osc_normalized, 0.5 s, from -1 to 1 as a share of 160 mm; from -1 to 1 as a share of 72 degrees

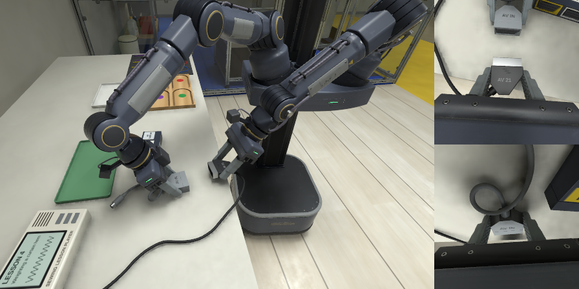R 490 -485 817, -13 48 -86, -96 -27 0, 53. L 451 -360 834, 17 -59 -79, -96 -27 0, 51. Camera 890 -399 1284, -76 5 -64, 4 100 2

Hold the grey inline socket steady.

[-0.042, 0.169, 0.109, 0.002, 0.002, 0.028, 0.22, 0.019, -0.059, -0.019, -0.006, -0.003, -0.003, 0.25]
